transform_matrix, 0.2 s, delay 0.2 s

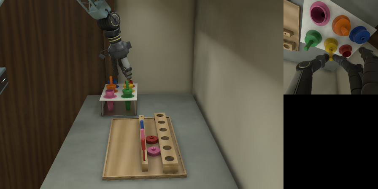R 743 185 174, 29 5 -96, -16 99 0, 8, tips 0 -16 176, 30 95 176, 0 15 178, -30 99 175. Camera 508 -1234 570, 20 92 -33, 98 -22 -2
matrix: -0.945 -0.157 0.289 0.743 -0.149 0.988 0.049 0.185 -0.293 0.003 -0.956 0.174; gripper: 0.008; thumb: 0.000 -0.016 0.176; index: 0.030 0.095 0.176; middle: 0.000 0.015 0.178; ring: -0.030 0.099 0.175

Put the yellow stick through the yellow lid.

matrix: -0.944 -0.157 0.291 0.742 -0.149 0.988 0.049 0.185 -0.295 0.003 -0.955 0.163; gripper: 0.009; thumb: 0.000 -0.018 0.176; middle: 0.000 0.016 0.178
